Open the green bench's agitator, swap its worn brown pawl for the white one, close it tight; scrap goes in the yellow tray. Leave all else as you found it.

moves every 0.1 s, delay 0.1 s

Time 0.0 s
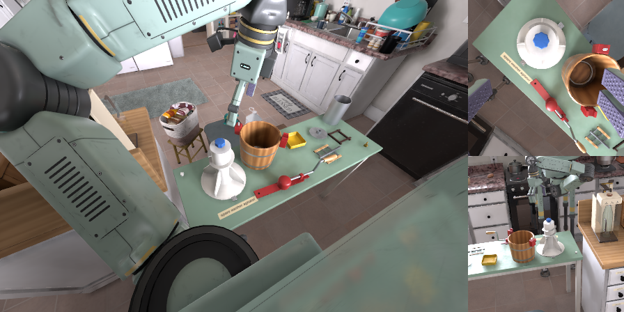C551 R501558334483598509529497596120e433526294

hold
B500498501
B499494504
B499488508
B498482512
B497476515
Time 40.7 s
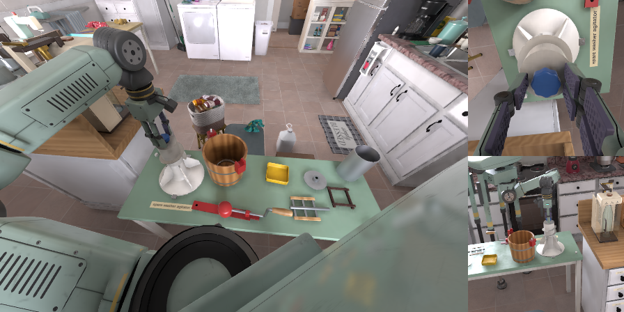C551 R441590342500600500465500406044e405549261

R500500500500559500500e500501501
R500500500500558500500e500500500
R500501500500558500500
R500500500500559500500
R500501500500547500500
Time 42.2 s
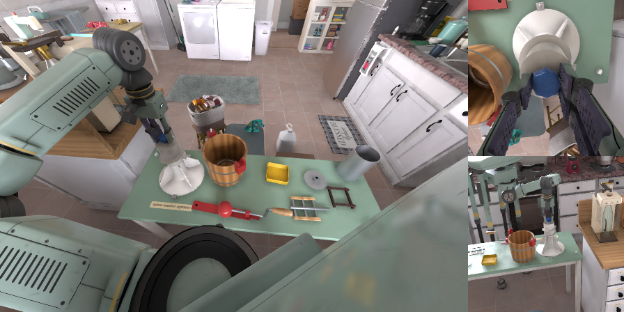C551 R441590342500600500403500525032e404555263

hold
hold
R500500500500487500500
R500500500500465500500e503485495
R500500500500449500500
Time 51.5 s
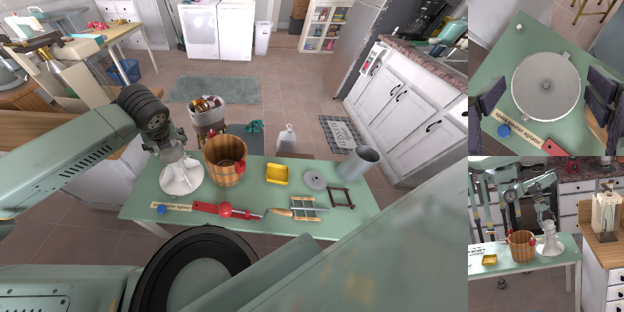C551 R441599342478588543589500546095e402556242

R500500500500500500460
R500500500500499500460
R500500500500500500460
R500500500500500500460
R500500500500500500490
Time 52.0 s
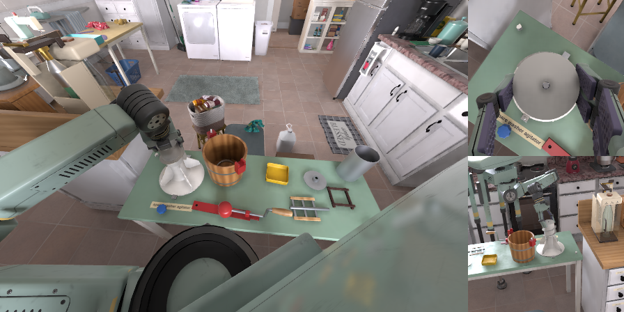C551 R441599342478588543589500546069e402556242

R500500500500500500490
R500500500500500500490
hold
R500496500
R500490500
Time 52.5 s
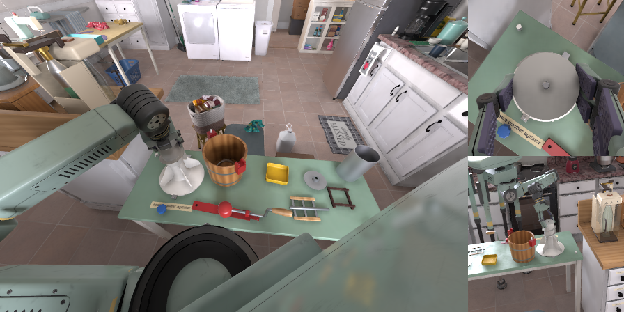C551 R441599342478588543589500546069e402556242

R500479500e502494501
R500465500e503488501
R500453500e505482503
R500446500
R500450496
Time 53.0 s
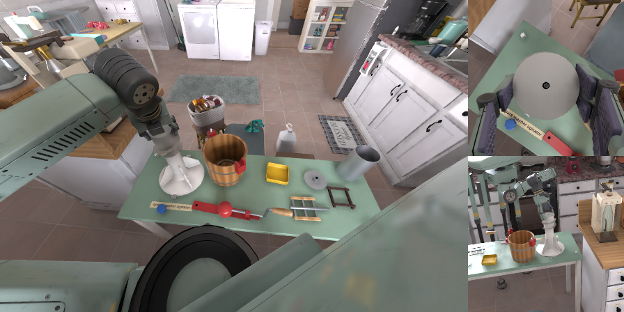C551 R441583341478588543589500546069e404551243

R500458488500498500500
R495474475500496500500
R486492463500494500500
R477510458499493500500
R470523460499492500500
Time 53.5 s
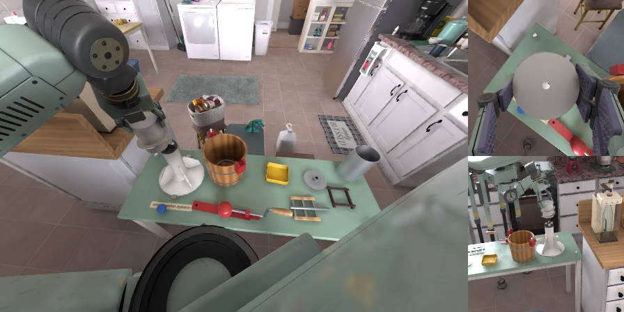C551 R437569330475588542586500551069e406545236

R467532466499491500500
R466537472499490500500
R466540478499490500500
R467542484500490500500
R469545489500490500500e503530481
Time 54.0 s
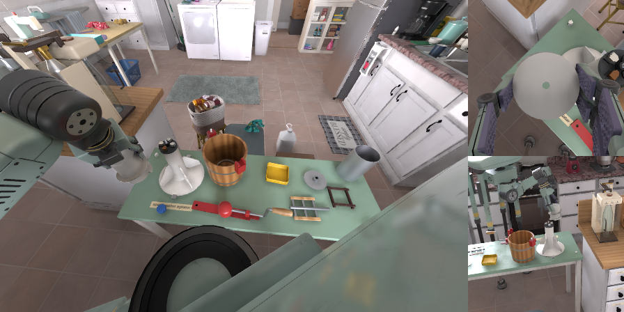C551 R420586315469588536576500565069e407559214

R473547493500491501500
R476551497500491501500
R479552499501492501500
R485550501501494500500
R491546502500495500500
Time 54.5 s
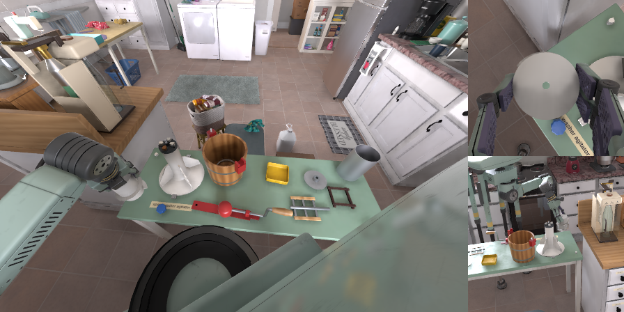C551 R407612312463588531565500576069e409574207

R496538502
R499527501
R500516500
R500511500
R500506501
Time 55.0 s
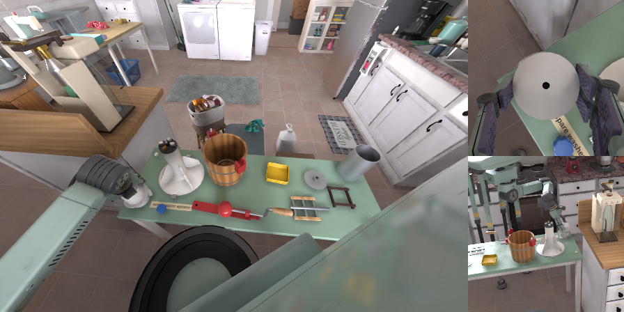C551 R405627313462588530563500578069e409582207

R500502500
hold
hold
R500502500500499500523
hold
hold
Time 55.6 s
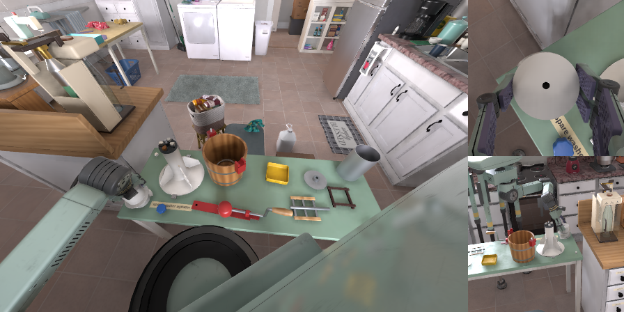C551 R405628313462588530562500578070e409583207

hold
hold
hold
R501496500
R502490499
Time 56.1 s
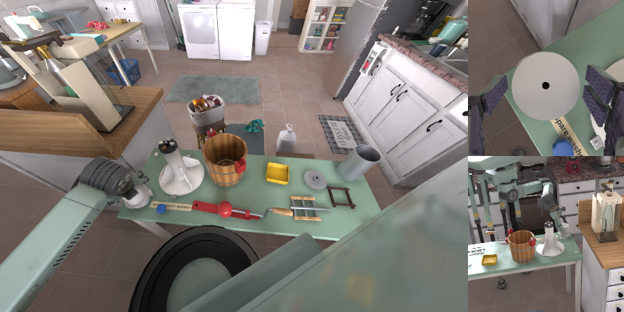C551 R405629313462588530562500579092e409583207

R505478497500501500460
R507464494500502500460
R512454496498508499460
R517450502496516498460
R522450508496524498460
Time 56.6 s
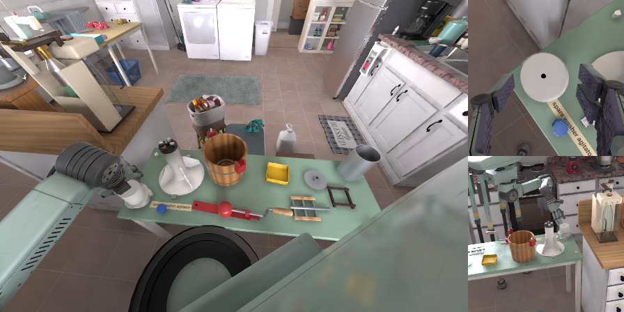C551 R409612312465588531568501573073e409576206

R526450512496529498460
R530453516497533498462
R533455519498535498500e490492525
R536458521500534498500
R538464522502532498500
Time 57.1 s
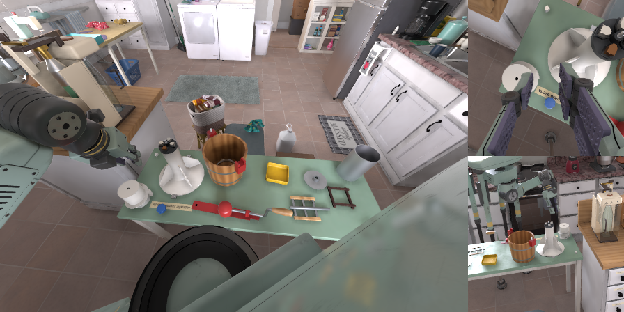C551 R424587319488591540596501527028e406567213

R535477523503527499500
R530493523503521500500
R521507520502513500500
R510513514502507500500
R503512508
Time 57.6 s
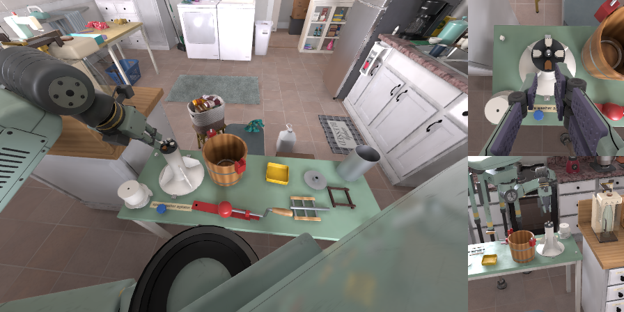C551 R439582329504589544600500490021e402566228

hold
hold
hold
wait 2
R500504502
R501509504
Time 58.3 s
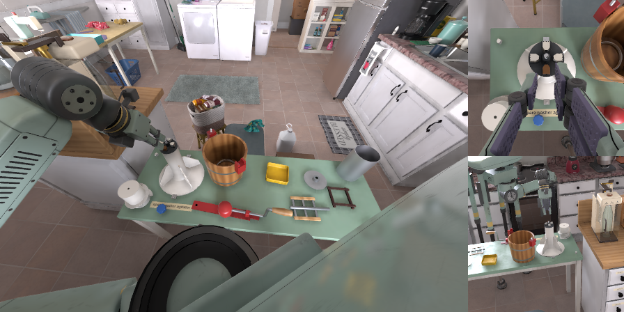C551 R439584331505589545599501489021e402568229

R501515507
R501519509500499500500
R501518509
R501513507
R501509505
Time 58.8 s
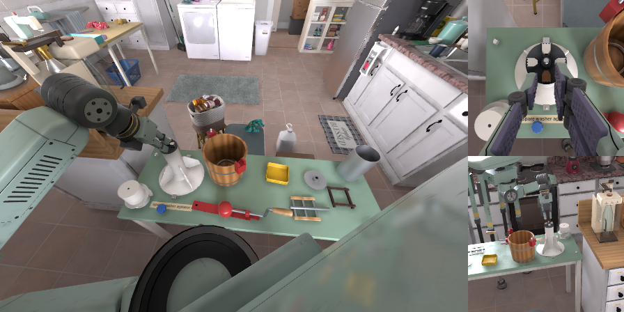C551 R440591334504589545599500490021e401571231

R501507503
hold
hold
R500500500500500500486
hold
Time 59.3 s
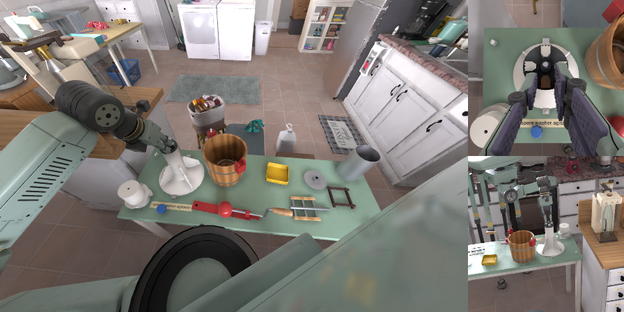C551 R440594336504589545599500490021e401573232

hold
hold
hold
hold
hold
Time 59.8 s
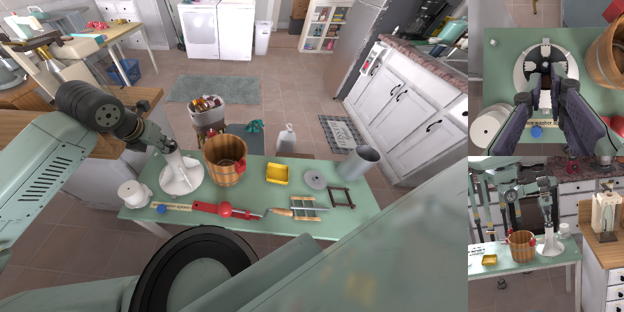C551 R440594336504589545599500490011e401573232

hold
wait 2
R500494500
R500488501
R502478502
R507471504500501500500
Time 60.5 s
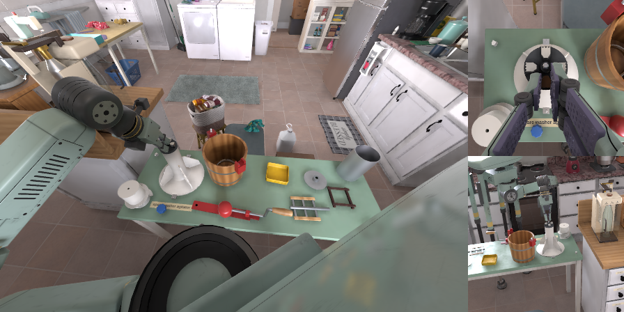C551 R440592336504589545599500490011e401571233

R521472511500502500500
R536480517499503500500
R547492518499504500500
R552498516500505500500
R555504514500505500500e505486542
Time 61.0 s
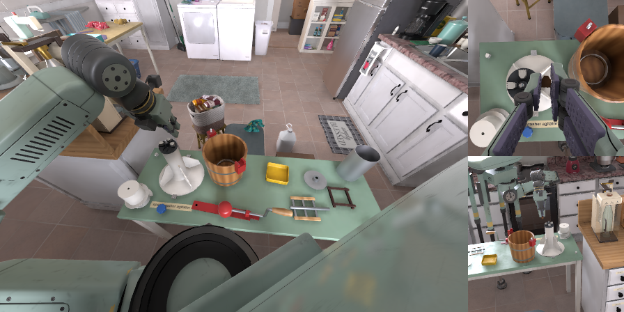C551 R453581342506590544599500486011e402559246

R556507512500505499500
R557509509500506499500
R556511507500506500500
R556513505500507500500
R554515504500507499500
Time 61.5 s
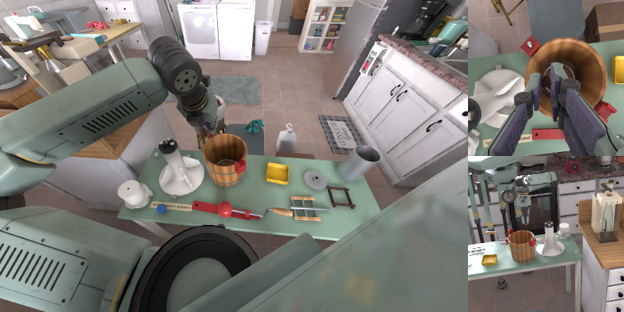C551 R482585347510590543597501476011e407551268

R554517502501507499500
R554518501501506499500
R554520499500506499500
R551522498500507499500e526498541
R549526497500507499500e527502540
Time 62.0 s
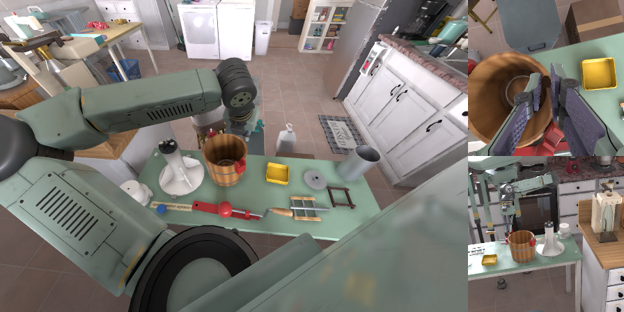C551 R511594348515590541594500466011e418545289

R549529495501506500500e531502540
R547532493501505500500e532503538
R543536492501505499500e532507535
R537541491500505499500
R531546490500505499500
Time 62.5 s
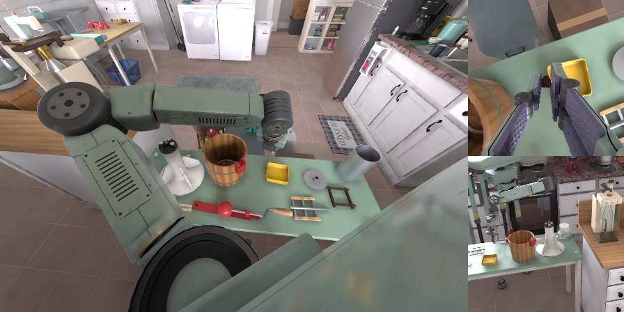C551 R535609345519589540590500456011e434546309

R521547491500504499500
R512545494500503500500
R505536497500502500500
R501522499
R500510499
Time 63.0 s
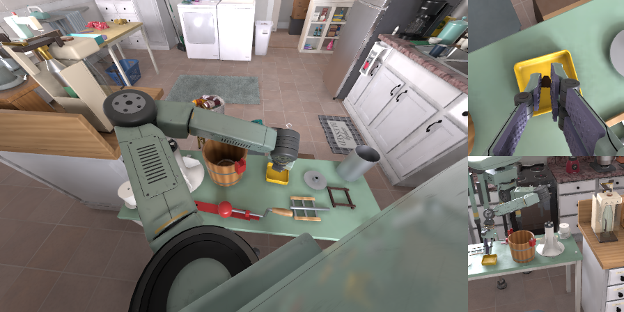C551 R545632341522589539587500450011e444556320

hold
hold
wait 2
R500506502
R501512504
R501517503
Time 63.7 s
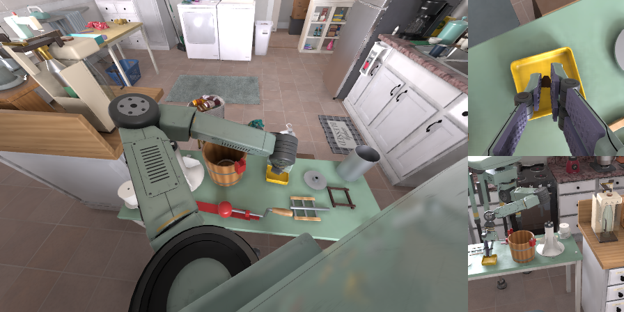C551 R545635342522589539587500450011e444558321

R501518502
R500515500
R500511500
hold
hold
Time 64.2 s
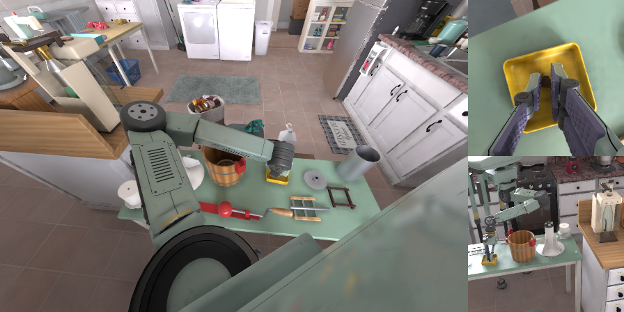C551 R546643342522589539587500450011e445564323

R500502500500500500510
R500502500500500500508
hold
hold
R500499500
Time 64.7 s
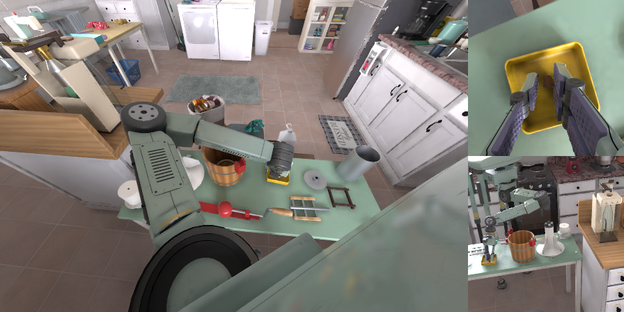C551 R546643343523589539587500450019e445564323

R500493500
R500485501500500500507
R499474505499497499500
R496465512496493498500
R490465526493488497500e491482490
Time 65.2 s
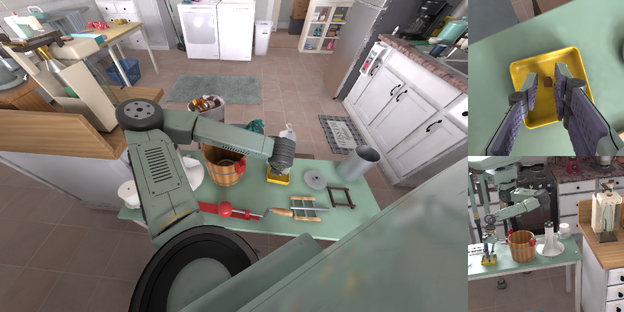C551 R546637343522589539587499451024e444561322

R483470539492484497500
R475476545490480496500
R469482544489477496500
R464486542489475496500
R461489540489473496500
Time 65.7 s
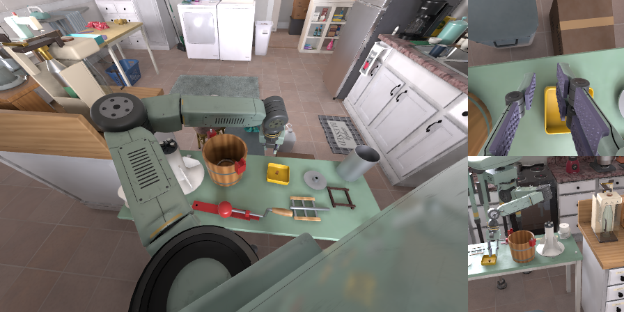C551 R536623362517594531597488481026e439556317

R457492537489471497500
R455494534488469498500
R451495532488467499500
R449496529489466500500
R446498525489465502500
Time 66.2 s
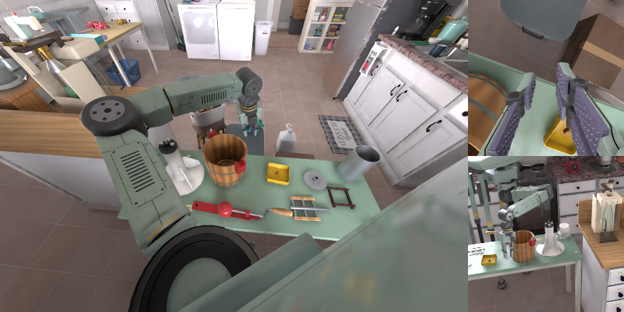C551 R513618381510598517592485536026e436556315

R446499521489465503500
R446500519490464504500
R445501516491463505500
R444502512492464507500
R442502510492464508500
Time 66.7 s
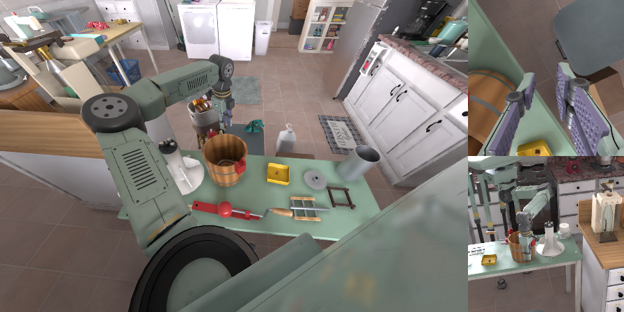C551 R485618392500600500551500586026e437554315

R443503507493464509500
R443504504494465510500
R443505499494466511500
R442506496495467512500
R442507493496468512500
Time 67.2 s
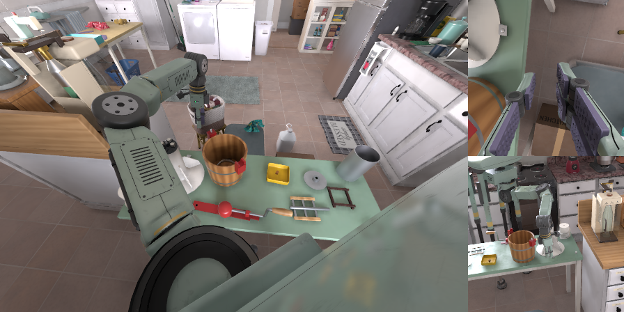C551 R455619395489598483489515598026e440555317

R444508490497471512500
R445509485497473513500
R446511482498474513500
R448513477498476513500
R452515474499479512500
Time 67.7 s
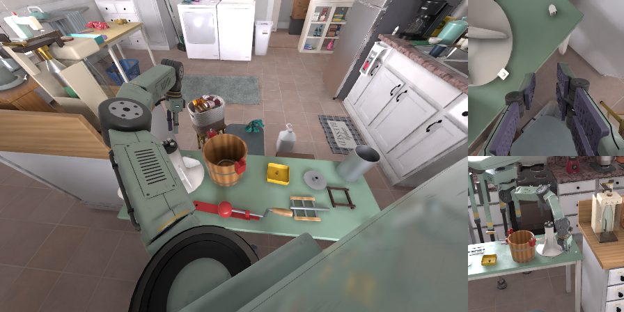C551 R426624388481593470437512577026e438559317

R458519471499482511500
R467522472499486508500
R481521481500491505500
R492517491500495503500
R499509498
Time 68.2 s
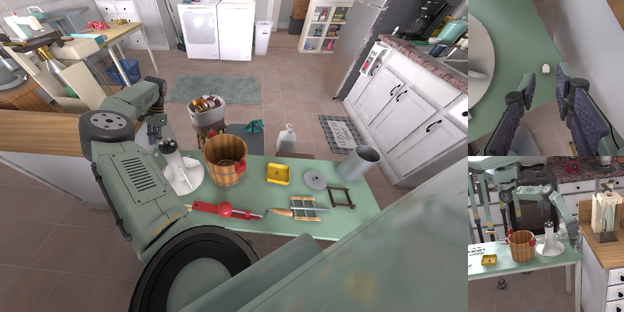C551 R406634375476589462416501555026e429562310

hold
hold
hold
R499505498500499500500
R498510495500498500500
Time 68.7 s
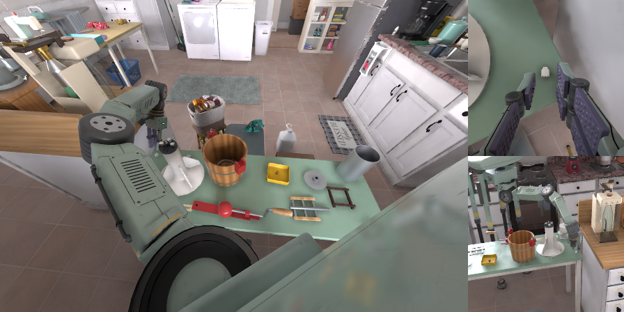C551 R406636375476589462415500553026e429563310

R497515493500498500500
R496516493
R496514494
R497509496
hold
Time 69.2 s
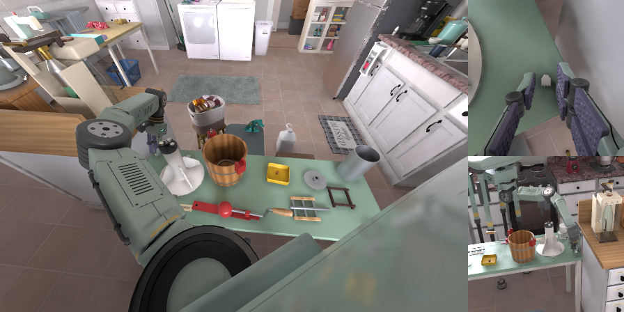C551 R404643372477589461414500551026e427565309

R500501500
hold
R500500500500500500480
hold
hold
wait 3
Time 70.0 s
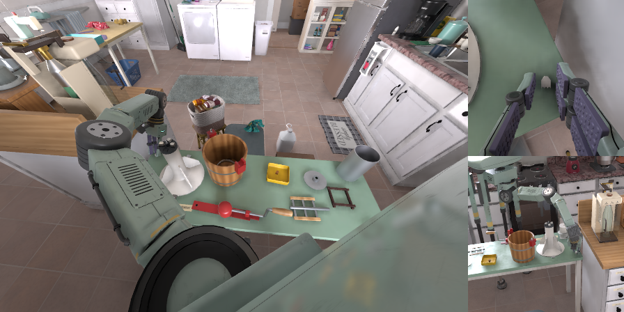C551 R404644371477589461414500551023e426566308

hold
hold
hold
hold
hold
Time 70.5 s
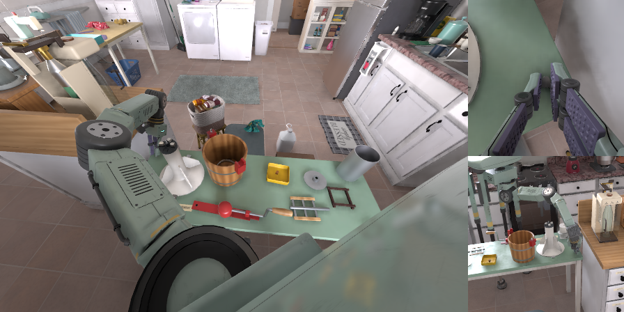C551 R404644371477589461414500551011e426566308

hold
hold
hold
R500494500
R500486500
R500475500500503499500
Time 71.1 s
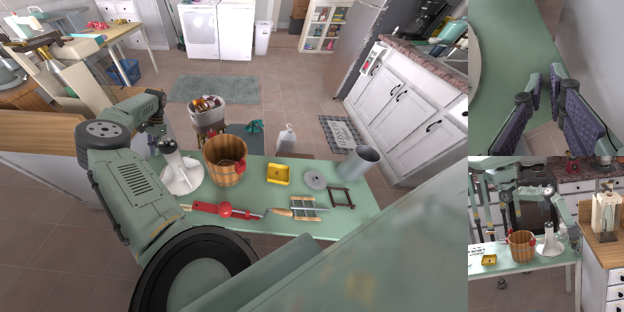C551 R404642371477589461414500552011e426565308

R502467499501507496500
R506460495502518491500
R510456490503528487500
R513458486504535485500
R515464485504536485500
